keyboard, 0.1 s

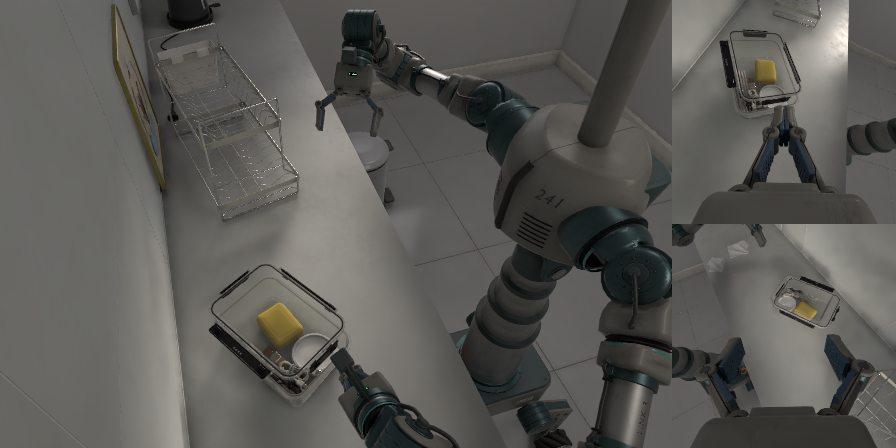R 19 631 796, -15 58 -80, -98 0 18, 96. L 15 758 360, -30 57 77, 85 -22 49, 0. Base. Camera 1778, 0 75 66, 100 0 0

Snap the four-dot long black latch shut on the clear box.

R> f12 s15 i1 q3 L> a4 f6 s1 k1 e1
